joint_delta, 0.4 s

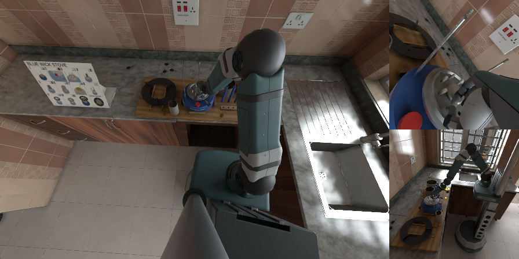R joints -27 37 118 -15 -6, 542 256 134, 9 -2 -100, 85 52 6, 0, tips 18 34 106, 19 54 108, 6 44 68. Torso joints 784. Base. Head 12 67. Camera -3 185 831, 38 8 -92, 20 -98 0

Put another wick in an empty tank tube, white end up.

R500500500500500512t499493501i499510500m500500502 B500500500
